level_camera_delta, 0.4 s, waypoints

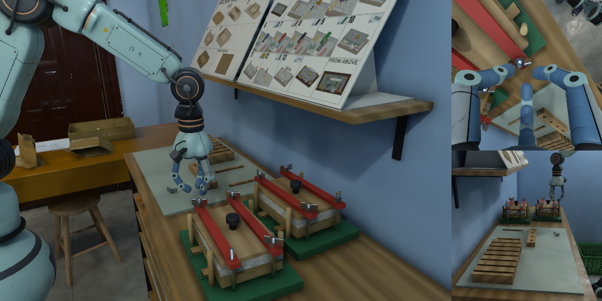R -89 359 715, -1 100 0, -67 -1 74, 25, tips 0 -27 145, 16 9 144, -15 9 145. Base. Camera 513, -1 35 94, 100 4 0

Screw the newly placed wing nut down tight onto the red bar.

R518499495500500500475t500521493i478488489m522488488 B500500500
